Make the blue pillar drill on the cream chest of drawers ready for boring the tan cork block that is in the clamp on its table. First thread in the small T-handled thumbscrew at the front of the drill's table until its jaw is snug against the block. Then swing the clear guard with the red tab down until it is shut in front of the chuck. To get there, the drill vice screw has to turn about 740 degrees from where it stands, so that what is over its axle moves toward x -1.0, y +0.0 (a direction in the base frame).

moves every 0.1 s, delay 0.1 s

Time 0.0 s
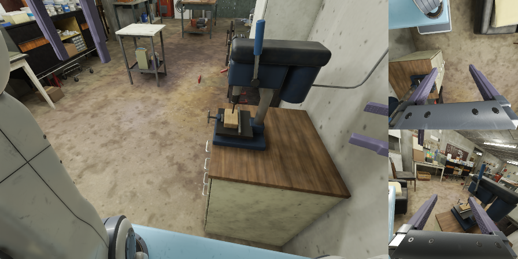C543 R573548309431517570567479571080e553504252 L445531335500600500401500517080e457504272

hold
L503507504498497498500
L508518510495493494500
L512530517492488491500
L515536520490486489500
L516538521489485488500
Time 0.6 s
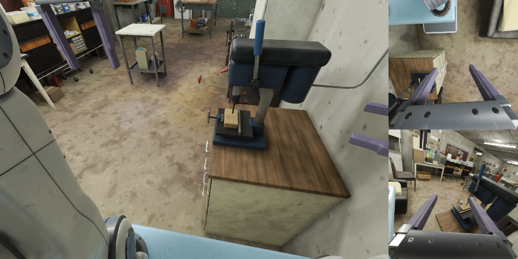C543 R573549309431517570567479571080e553504252 L448537339507600495401507507080e457504276

L517538522489485488500
L518538523489484488500
L518538523489484488500
L518538523490484488500
L518538523490484488500
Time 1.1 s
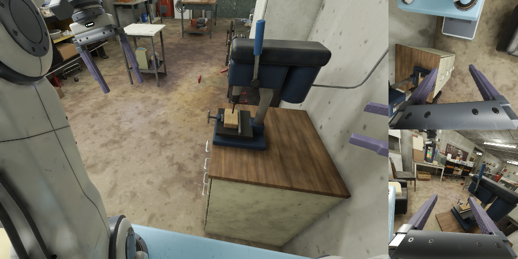C543 R573549310431517570567479571080e553504252 L455554348527594482405524482080e454507288

L519537524490484488500
L519537524489484487500
L519536524489484487500
L519536524489484487500
L520536525490484488500
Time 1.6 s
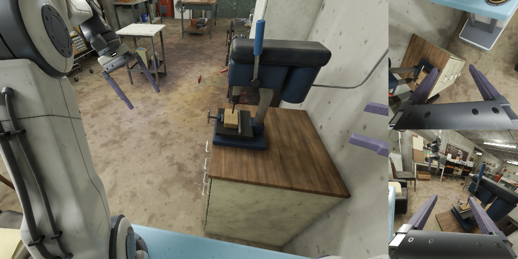C543 R573549310431517570567479571080e553504252 L464570359549584476418536455080e450512301

L520536525490485488500
L520536525490485488500
L520536525489484488500
L520535525489484488500
L520534526490484488500
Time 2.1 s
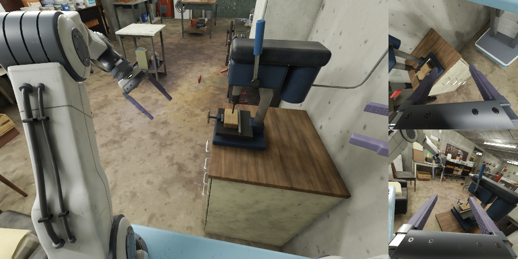C543 R573549310431517570567479571080e553504252 L472586370569569478438540432080e446520314

L520535526490484488500
L521535526490484488460
L521535526489484488460
L522534527489484488460
L521534527489484488460
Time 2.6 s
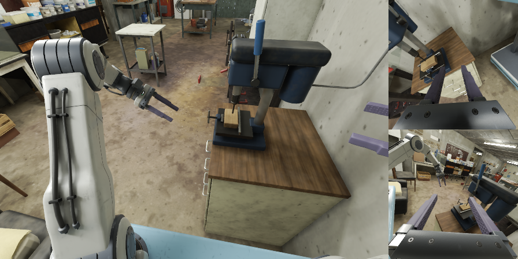C543 R573549310431517570567479571080e553504252 L481601381584552486463536414026e443531326

L522533527490484488500
L522533527490484488500
L523532527490484488500
L523532527489484488500
L524532527489484488500
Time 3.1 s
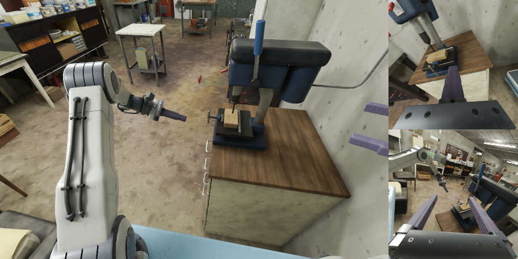C543 R573549310431517570567479571080e553504252 L491616393594534500491526404000e443545337

L525532527489484488500
L526531527490484488500
L528529527490484488500
L529527527489484488500
L531523523491486490500
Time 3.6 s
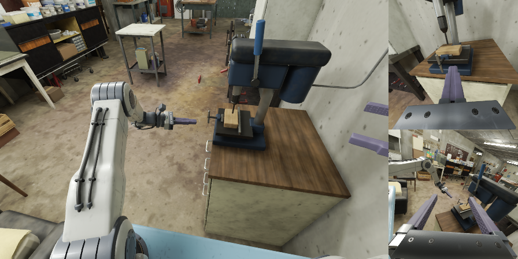C543 R573549310431517570567479571080e553504252 L503629404597518518517509402000e447561345

L530517519494490493500
L523510512
L513505506
hold
hold
